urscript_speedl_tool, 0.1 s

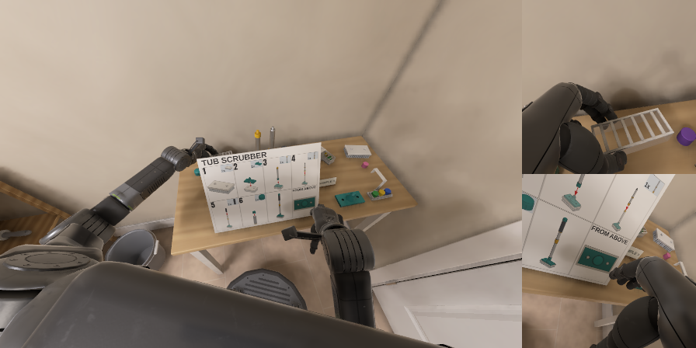R 160 526 187, 0 100 0, 21 0 98, 96, tips 15 -12 123, 21 106 124, 4 106 125, -13 107 122, -28 104 102. L -209 595 549, 56 81 19, 32 0 -95, 35, tips 15 -21 124, 24 -71 125, 6 -71 125, -10 -40 60, -21 -39 54. Base. Head 12 52. Camera 1436, 0 79 61, 100 0 0

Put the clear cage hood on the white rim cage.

speedl(in_tool([0.000, 0.000, 0.000, 0.00, 0.00, 0.00]), a=5) # right
rq_move(0) # right
set_thumb([0.000, 0.000, 0.000]) # right
set_index([0.000, 0.000, 0.000]) # right
set_middle([0.000, 0.000, 0.000]) # right
set_ring([0.000, 0.000, 0.000]) # right
set_little([0.000, 0.000, 0.000]) # right
speedl(in_tool([0.142, -0.010, -0.194, -0.34, -0.01, 0.42]), a=5) # left
rq_move(200) # left
set_thumb([0.000, 0.000, 0.000]) # left
set_index([0.000, 0.000, 0.000]) # left
set_middle([0.000, 0.000, 0.000]) # left
set_ring([0.001, -0.008, -0.018]) # left
set_little([-0.011, -0.014, -0.020]) # left
set_base([0.000, 0.000, 0.00])
set_head([0.00, 0.00])
